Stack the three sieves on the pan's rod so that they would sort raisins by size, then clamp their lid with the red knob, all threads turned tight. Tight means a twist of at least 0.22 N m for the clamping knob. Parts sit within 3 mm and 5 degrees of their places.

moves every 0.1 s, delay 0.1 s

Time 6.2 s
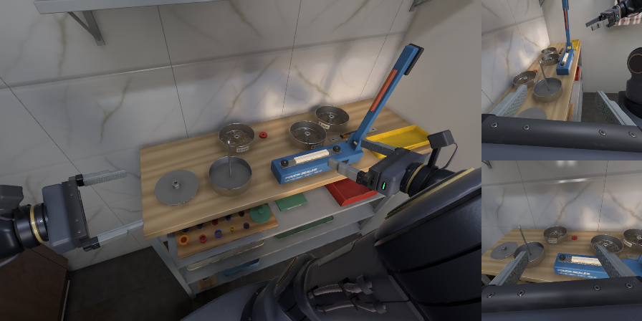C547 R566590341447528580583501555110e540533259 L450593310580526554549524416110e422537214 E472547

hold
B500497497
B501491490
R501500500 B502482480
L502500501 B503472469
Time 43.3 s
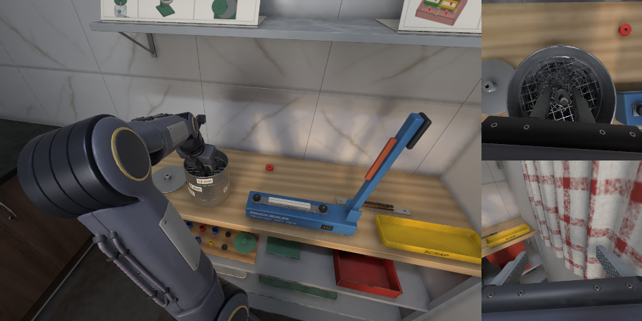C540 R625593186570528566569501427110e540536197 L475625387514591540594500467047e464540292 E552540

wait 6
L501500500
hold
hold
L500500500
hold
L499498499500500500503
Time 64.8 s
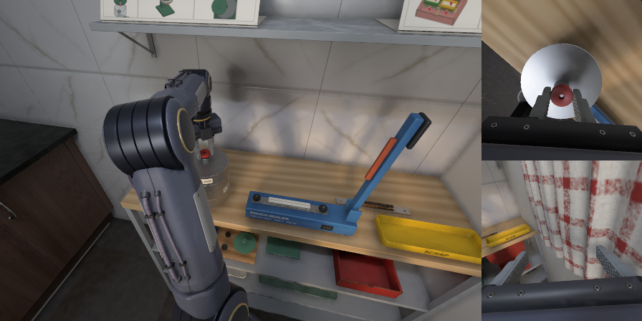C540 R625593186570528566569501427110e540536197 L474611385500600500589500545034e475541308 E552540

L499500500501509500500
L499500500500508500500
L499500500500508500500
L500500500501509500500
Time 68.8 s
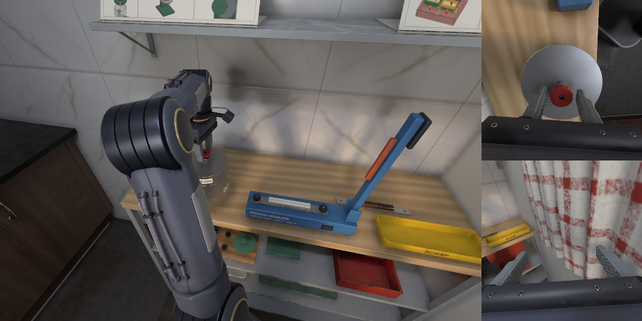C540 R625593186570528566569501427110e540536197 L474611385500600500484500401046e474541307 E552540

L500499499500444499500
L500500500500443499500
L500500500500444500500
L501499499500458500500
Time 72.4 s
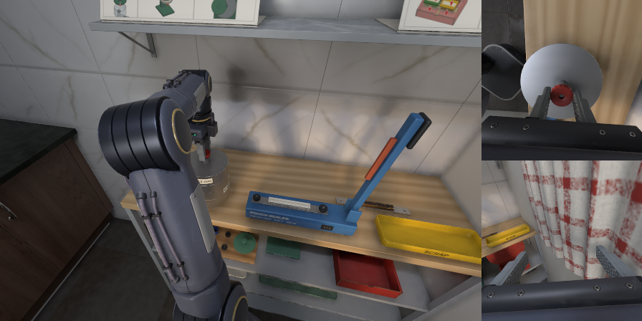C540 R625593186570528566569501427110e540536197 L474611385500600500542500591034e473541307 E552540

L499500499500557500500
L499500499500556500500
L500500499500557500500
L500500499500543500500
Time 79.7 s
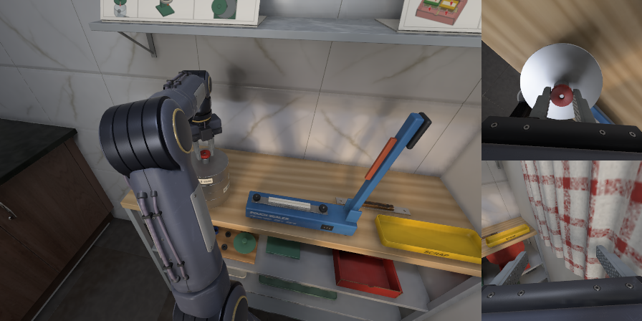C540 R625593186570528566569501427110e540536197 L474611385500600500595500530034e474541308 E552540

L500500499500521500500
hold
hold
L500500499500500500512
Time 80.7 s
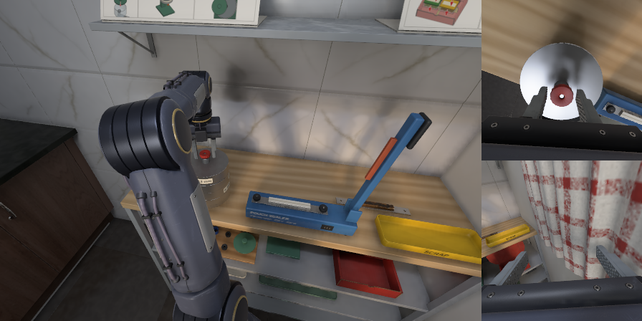C540 R625593186570528566569501427110e540536197 L474611385500600500599500512046e474541308 E552540

L500499500500485500500
L500499499500463500500
L500499499501448500500
L500500499501444500500
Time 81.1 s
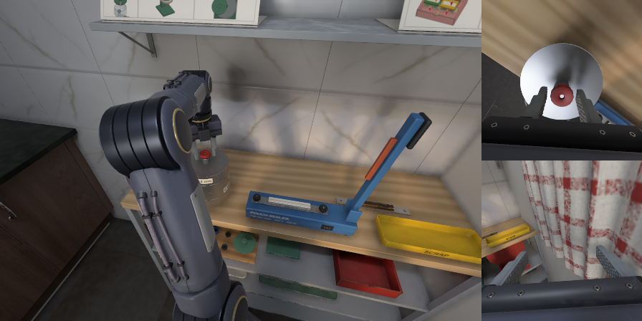C540 R625593186570528566569501427110e540536197 L474611385500600500584500554046e474541307 E552540

L500500499500443500500
L500499499499442500500
L500499500500443500500
L500500500500443500500
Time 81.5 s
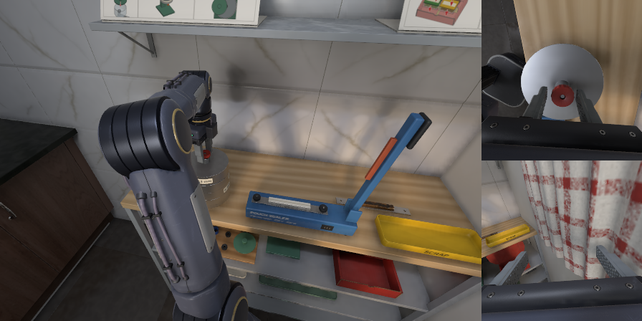C540 R625593186570528566569501427110e540536197 L474611385500600500516500599046e474541307 E552540

L500500499500443500500
L500499499500443500500
L500499499500443500500
L500499499500443500500
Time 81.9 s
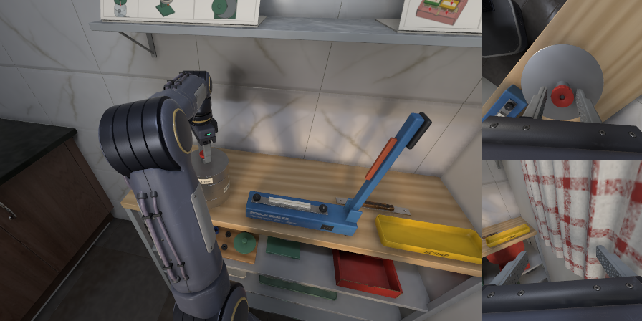C540 R625593186570528566569501427110e540536197 L474611385500600500438500578046e474541307 E552540

L500500499500443500500
L500500499500444500500
L500499500500442500500
L500499500500443500500
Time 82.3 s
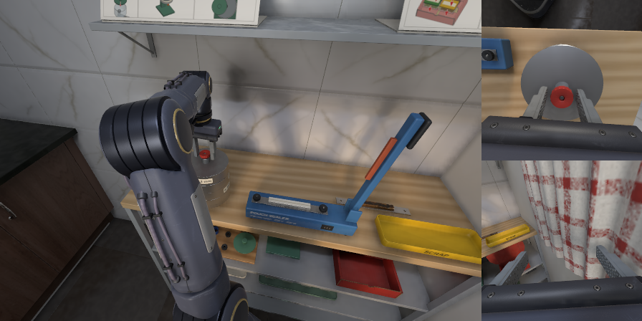C540 R625593186570528566569501427110e540536197 L474611385500600500400500506046e474541308 E552540

L500500499500443500500
L500500499500443500500
L501499500501442500500
L500499500501443500500
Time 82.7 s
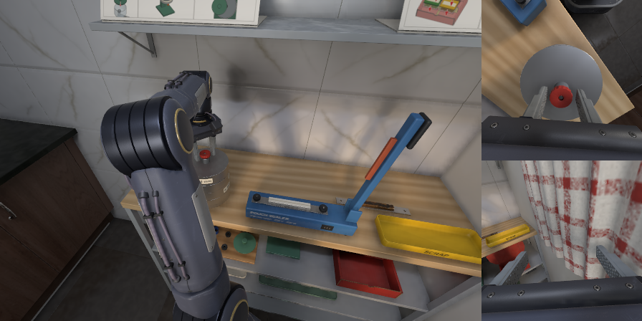C540 R625593186570528566569501427110e540536197 L474611385500600500429499429046e474541308 E552540

L500499499500444499500
L500499499500444499500
L500500499500443500500
L500500499500444500500
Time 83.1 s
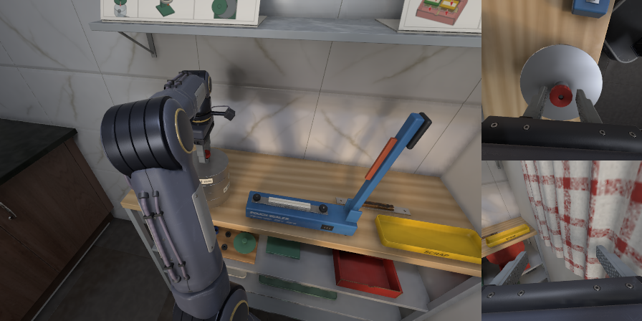C540 R625593186570528566569501427110e540536197 L474611385500600500505500400046e474541308 E552540

L500499500500458500500
L500499500500481500500
hold
L500500499500500500460
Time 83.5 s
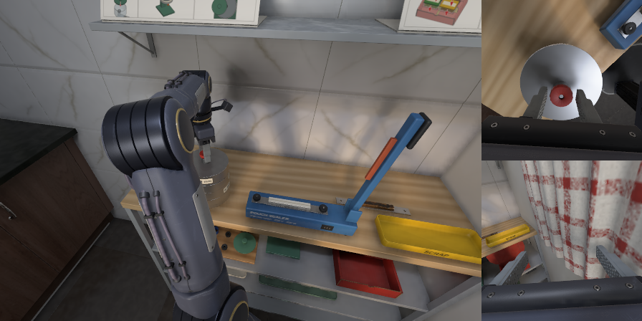C540 R625593186570528566569501427110e540536197 L474611385500600500542500409046e474541308 E552540

L500499499500500500460
L500499499500500500460
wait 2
L500500500501500500460
L501500498500500500490
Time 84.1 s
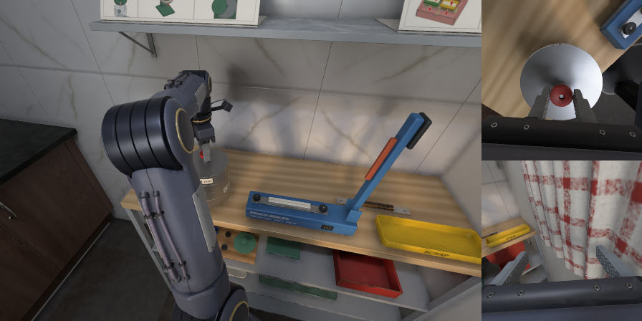C540 R625593186570528566569501427110e540536197 L474611385500600500542500409035e474541307 E552540

L501500499500515500490
L501500498500537500490
L501500498500552500500
L501500498500557500500
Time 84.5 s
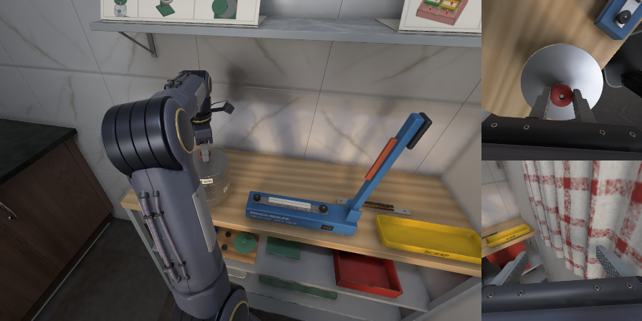C540 R625593186570528566569501427110e540536197 L474611385500600500509500400034e474541307 E552540

L501500498500558500500
L501500498500557500500
L501500498500557500500
L501500498500558500500
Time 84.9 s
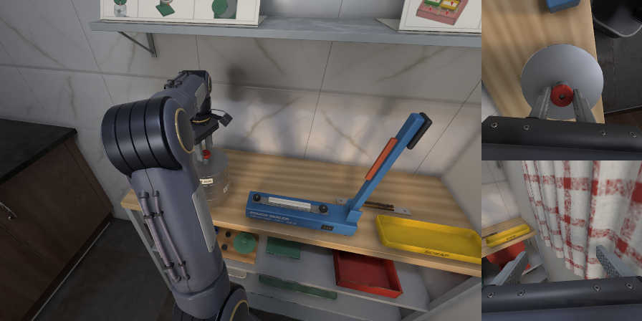C540 R625593186570528566569501427110e540536197 L474611385500600500432500427034e474541308 E552540

L501500498500558500500
L500500498500558500500
L500500498500558500500
L500500498500558500500
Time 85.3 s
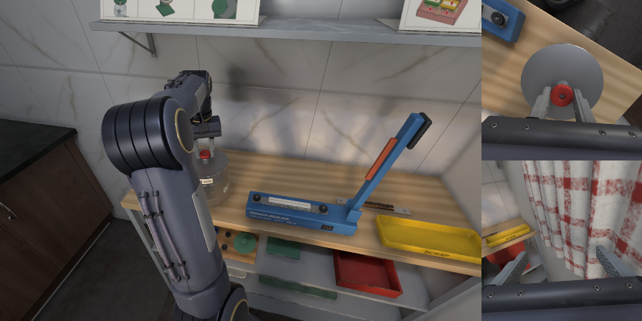C540 R625593186570528566569501427110e540536197 L474611385500600500400500501034e474541308 E552540

L500500498500558500500
L500500498500557500500
L500500498500557500500
L500500498500557500500
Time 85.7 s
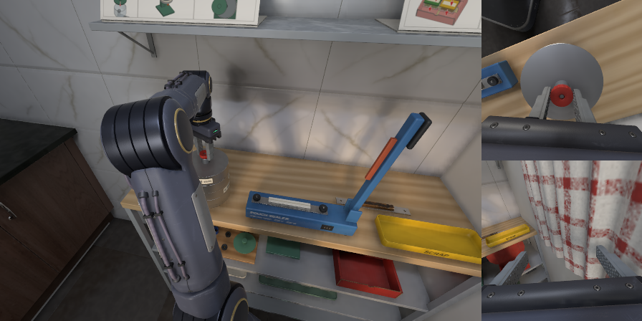C540 R625593186570528566569501427110e540536197 L474612385500600500434500575034e474541308 E552540

L500500498500558500500
L500500498500558500500
L500500498500558500500
L499500498500558500500
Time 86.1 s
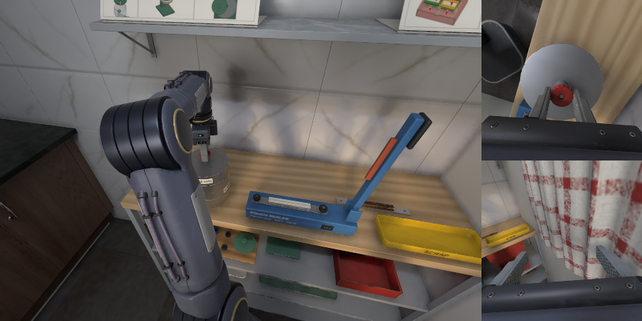C540 R625593186570528566569501427110e540536197 L474612385500600500512500599034e474541308 E552540

L499500498500558500500
L500500499500558500500
L500500499500558500500
L500500499500558500500
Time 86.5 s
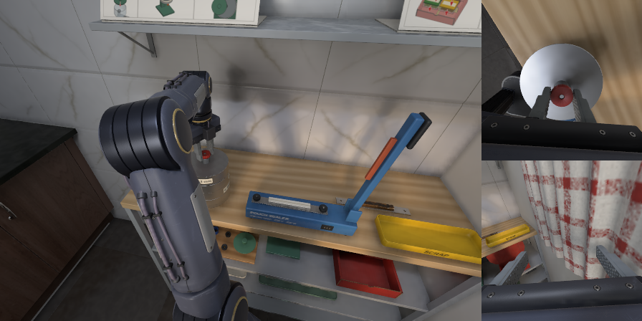C540 R625593186570528566569501427110e540536197 L474612385500600500581500558034e474541308 E552540

L500500499500543500500
L500500499500519500500
L500500499500505500500
hold
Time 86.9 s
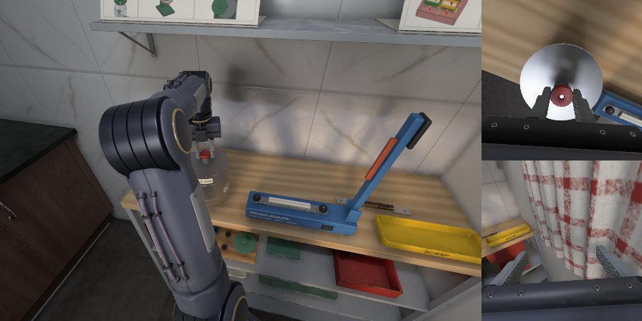C540 R625593186570528566569501427110e540536197 L474612385500600500599500512034e474541308 E552540

L500500499500500500511
hold
hold
hold
hold
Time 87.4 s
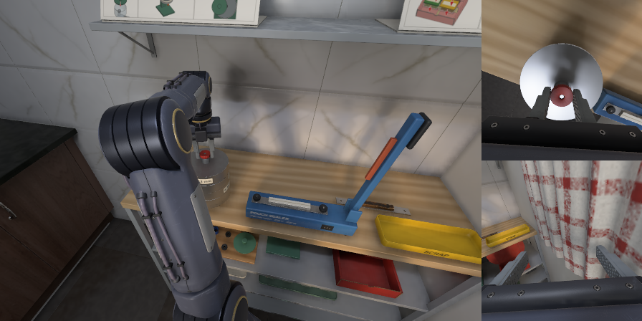C540 R625593186570528566569501427110e540536197 L474612385500600500599500512044e474541308 E552540

hold
hold
L500499499500485500500
L500499499500463500500
L500499500500448500500
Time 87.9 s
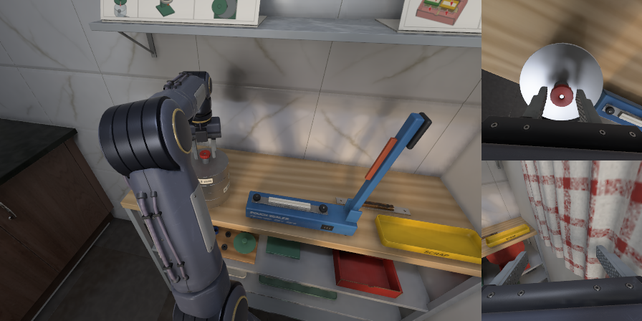C540 R625593186570528566569501427110e540536197 L474612385500600500596500527045e474541307 E552540

L500499500500443500500
L500500499500443500500
L500500499500443500500
L500499499500443500500
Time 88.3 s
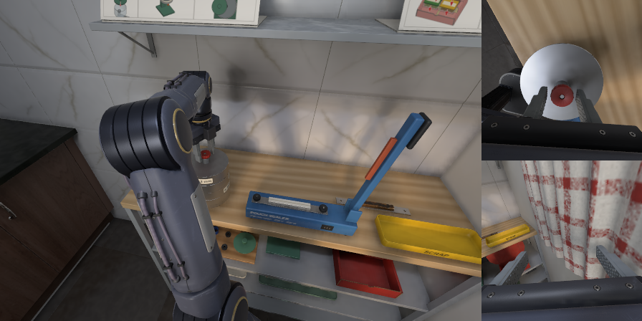C540 R625593186570528566569501427110e540536197 L474612385500600500546500589045e474541307 E552540

L500499500500443500500
L500499500500444500500
L500500499500443500500
L500500499500444500500
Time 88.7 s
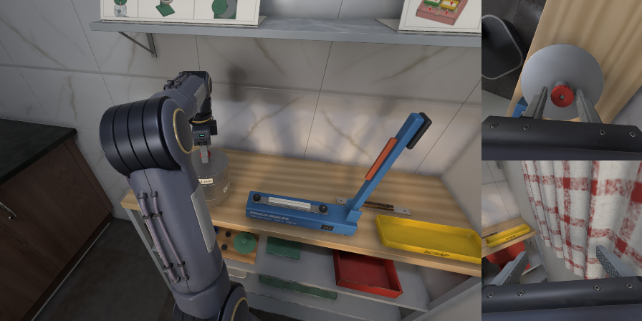C540 R625593186570528566569501427110e540536197 L474612385500600500464500593045e474541307 E552540

L500499499500443500500
L500499500500443500500
L500499500500444500500
L500500499500444500500
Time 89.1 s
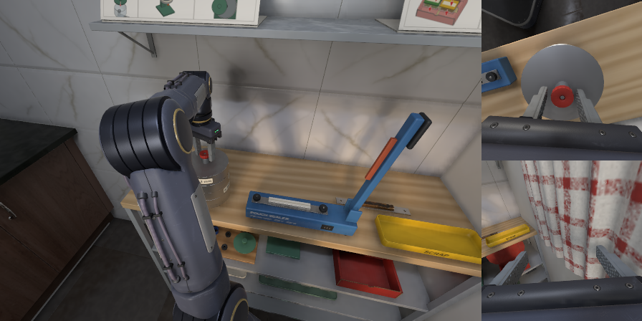C540 R625593186570528566569501427110e540536197 L474612385500600500407500536045e474541308 E552540

L500500499500443500500
L500499499500443500500
L500499499500443500500
L500500499500443500500
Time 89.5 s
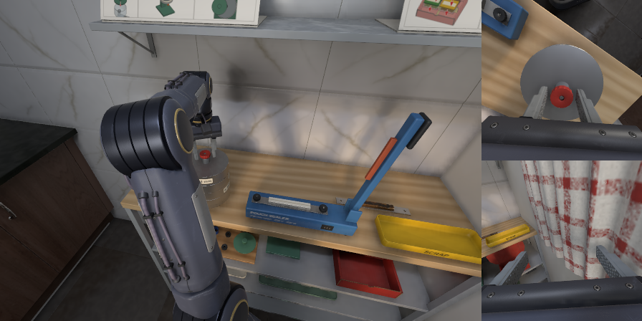C540 R625593186570528566569501427110e540536197 L474612385500600500411499455045e474541308 E552540

L500500500500443499500
L500499500501444499500
L500499499500443500500
L500499499500444500500
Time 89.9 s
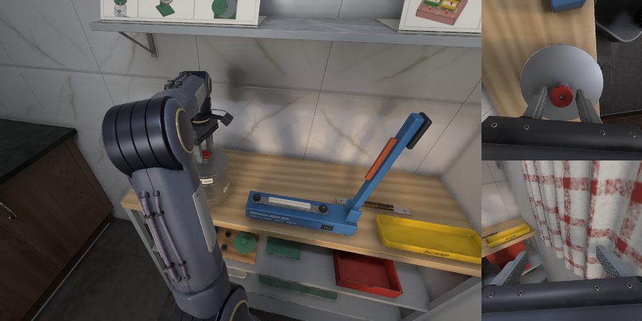C540 R625593186570528566569501427110e540536197 L474612385500600500474500403045e474541307 E552540

L500500500500444500500
L500499499500457500500
L501499499500480500500
hold
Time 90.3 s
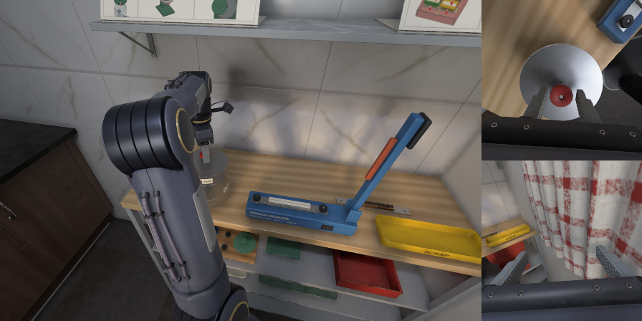C540 R625593186570528566569501427110e540536197 L474612385500600500538500407045e475541308 E552540

L500500500500500500460
L500500499500500500460
L500500499500500500460
L500499499
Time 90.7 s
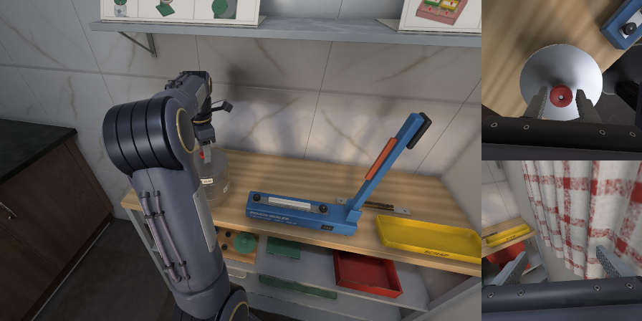C540 R625593186570528566569501427110e540536197 L474612385500600500542500409045e474541308 E552540

hold
L500499499500500500465
hold
L500499498500515500500
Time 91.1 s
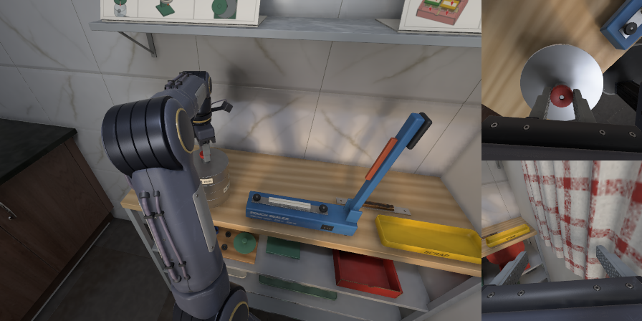C540 R625593186570528566569501427110e540536197 L474612385500600500542500409034e475541308 E552540

L500499498500537500500
L500499498500551500500
L500499498500557500500
L500499498500558500500
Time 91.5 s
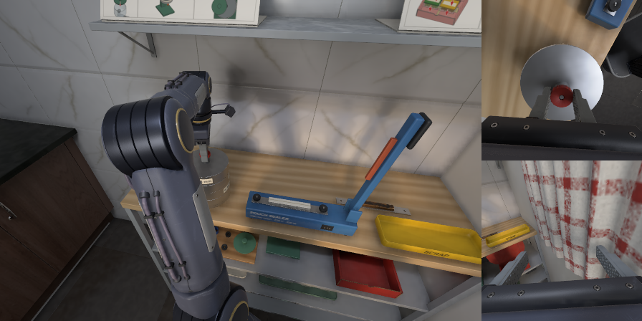C540 R625593186570528566569501427110e540536197 L474612385500600500488500401034e474541308 E552540

L500499498500557500500
L500499498500558500500
L500499498500557500500
L500499498500557500500
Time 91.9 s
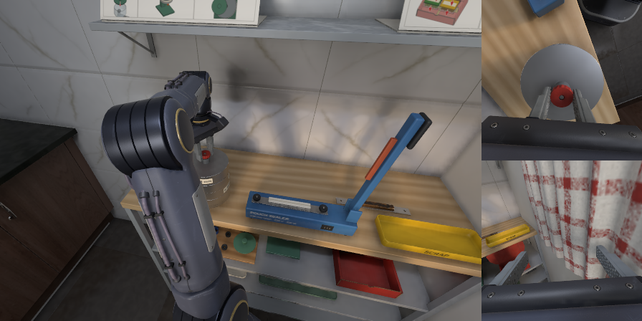C540 R625593186570528566569501427110e540536197 L474612385500600500418500443034e474541308 E552540

L500499498500558500500
L500499498500557500500
L500499498500556500500
L500499498500558500500
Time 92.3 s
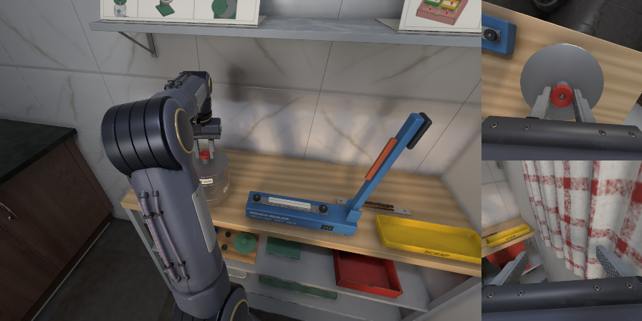C540 R625593186570528566569501427110e540536197 L474612385500600500402500522034e474541308 E552540

L500499498500558500500
L500499498500558500500
L500499498500557500500
L500499498500558500500
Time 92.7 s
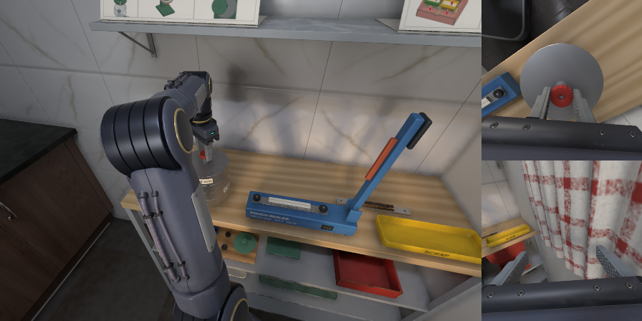C540 R625593186570528566569501427110e540536197 L474612385500600500451500587034e474541307 E552540

L500499498500558500500
L500499498500557500500
L500499498500558500500
L500499498500559500500
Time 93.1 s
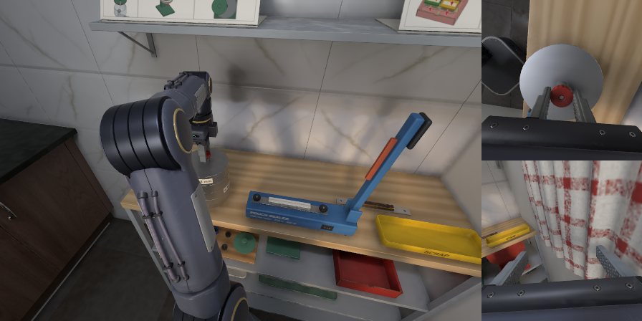C540 R625593186570528566569501427110e540536197 L474612385500600500531500595034e474541307 E552540

L500499498500559500500
L500499498500558500500
L500500499500560500500
L500500499500546500500
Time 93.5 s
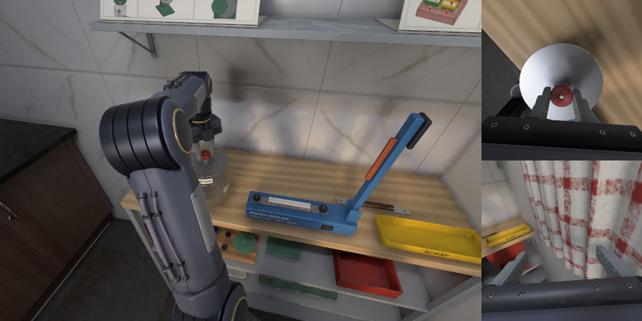C540 R625593186570528566569501427110e540536197 L474612385500600500591500542034e474541308 E552540

L500500499500524500500
hold
hold
L500499499500502500525
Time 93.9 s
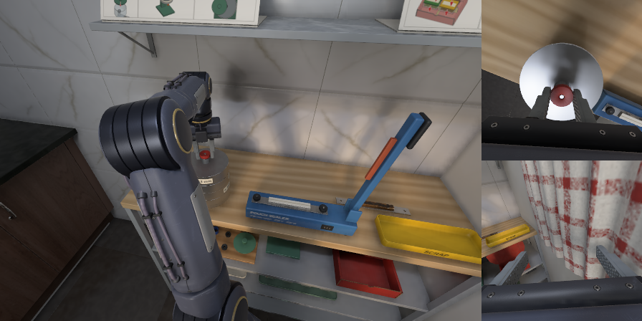C540 R625593186570528566569501427110e540536197 L474612385500600500599500514035e474541308 E552540

hold
hold
hold
hold
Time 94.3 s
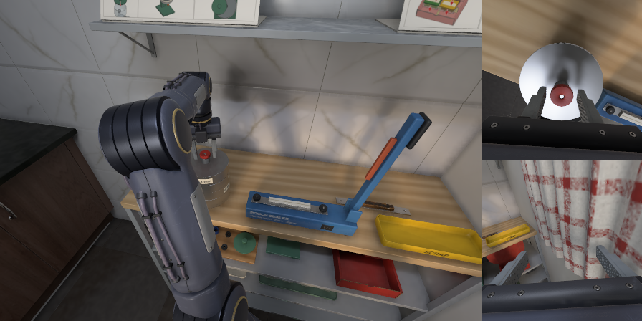C540 R625593186570528566569501427110e540536197 L474612384500600500599500512060e474541308 E552540

L500500500
hold
L499492499
L497481498501500500500
L488478497505498502500
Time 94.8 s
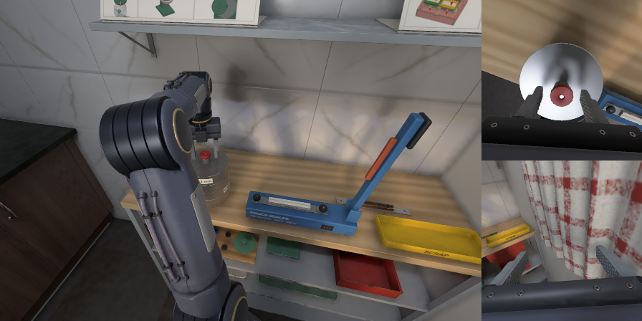C540 R625593186570528566569501427110e540536197 L474610384500600500599500512060e473541306 E552540

L474486494511496505500
L464492491516494507500e491493461
L461494490517494507500e494493458
L460494490517494508500
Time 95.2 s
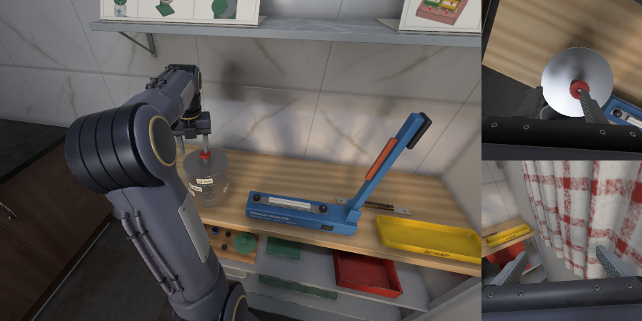C540 R625593186570528566569501427110e540536197 L462604382492598517598505519060e470538292 E552540

L460494491517494508500
L459494490517494507500
L461493490517494507500
L468494491514495506500
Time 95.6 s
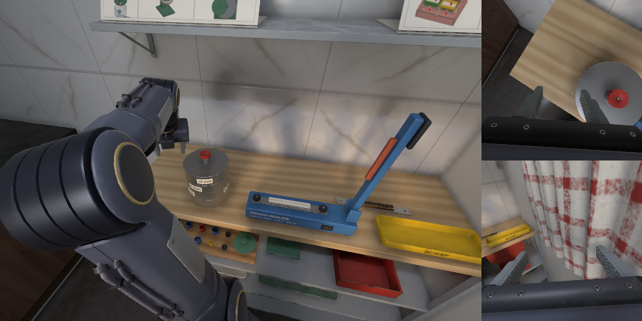C540 R625593186570528566569501427110e540536197 L445602378479590539595509529060e469538277 E552540

L475496493511496505500
L485497497506498503500
hold
hold
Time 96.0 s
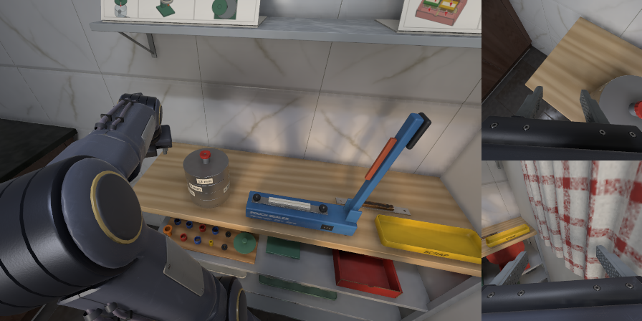C540 R625593186570528566569501427110e540536197 L436601376472582550593511535060e470538272 E552540

hold
hold
hold
hold
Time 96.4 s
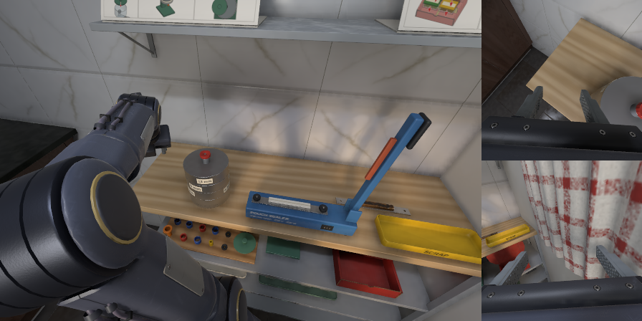C540 R625593186570528566569501427110e540536197 L436601376472582550593511535060e470538272 E552540

hold
hold
hold
hold
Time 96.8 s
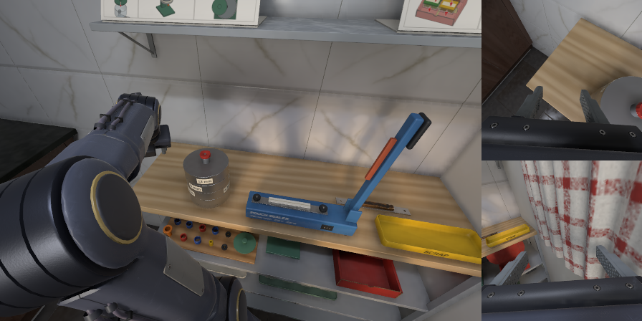C540 R625593186570528566569501427110e540536197 L436601376472582550593511535060e470538272 E552540

done
